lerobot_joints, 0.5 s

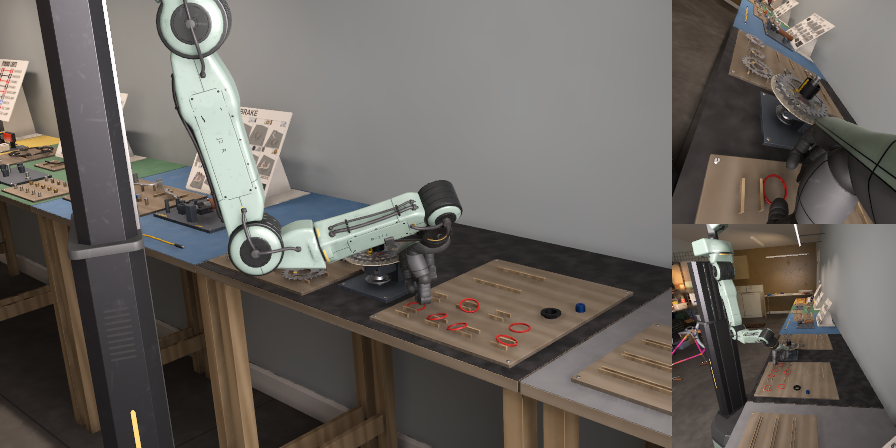R joints 12 3 101 38 -106 -88, 461 40 20, 0 0 -100, 7 100 0, 27, tips 22 24 128, 22 88 131, 8 53 90, -13 48 80. Torso joints 751. Base. Camera -66 -1510 691, 22 93 -29, 96 -26 -8
{"j1.pos": 12.1, "j2.pos": 3.4, "j3.pos": 100.7, "j4.pos": 38.4, "j5.pos": -106.2, "j6.pos": -87.9, "grip.pos": 23, "thumb_x.pos": 22.1, "thumb_y.pos": 24.4, "thumb_z.pos": 128.2, "index_x.pos": 22.2, "index_y.pos": 87.5, "index_z.pos": 130.6, "middle_x.pos": 8.0, "middle_y.pos": 52.6, "middle_z.pos": 89.9, "ring_x.pos": -13.3, "ring_y.pos": 48.3, "ring_z.pos": 79.7, "t1.pos": 750.6, "forward.pos": 0.0, "left.pos": 0.0, "turn_left.pos": 0.0}

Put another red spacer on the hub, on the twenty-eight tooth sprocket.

{"j1.pos": 11.9, "j2.pos": 3.4, "j3.pos": 96.8, "j4.pos": 37.7, "j5.pos": -103.9, "j6.pos": -91.4, "grip.pos": 23, "thumb_x.pos": 22.1, "thumb_y.pos": 24.0, "thumb_z.pos": 128.5, "index_x.pos": 22.2, "index_y.pos": 87.7, "index_z.pos": 130.6, "middle_x.pos": 8.0, "middle_y.pos": 52.5, "middle_z.pos": 90.2, "ring_x.pos": -13.2, "ring_y.pos": 48.1, "ring_z.pos": 79.6, "t1.pos": 750.6, "forward.pos": 0.0, "left.pos": 0.0, "turn_left.pos": 0.0}
